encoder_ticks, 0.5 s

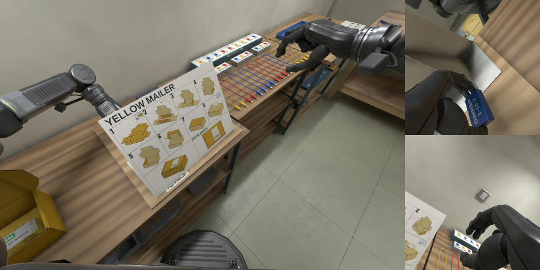R joints 66 66 -42 115 84 -44 7, 504 -201 1182, 44 37 -82, 63 52 58, 30, tips 15 25 125, 24 69 125, 6 70 125, -10 40 66, -21 39 59. L joints 80 50 -89 65 125 -91 -131, 478 304 905, 17 -19 -97, 75 66 0, 55, tips 15 -11 124, 24 -82 125, 6 -81 126, -10 -41 57, -22 -41 51. Torso joints 318. Base. Head 2 50. Camera 80 2 1402, 62 2 -79, 3 -100 0
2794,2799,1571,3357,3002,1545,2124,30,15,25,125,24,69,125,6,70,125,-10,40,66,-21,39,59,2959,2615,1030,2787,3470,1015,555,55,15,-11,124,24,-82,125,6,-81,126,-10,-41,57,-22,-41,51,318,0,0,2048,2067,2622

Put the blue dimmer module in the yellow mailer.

2795,2799,1571,3357,3002,1544,2124,30,15,25,125,24,69,126,6,70,125,-10,41,66,-21,39,59,3036,2706,1034,2908,3509,1083,801,40,16,-24,123,23,-76,125,6,-74,124,-10,-42,56,-21,-41,52,317,0,0,2048,2068,2622
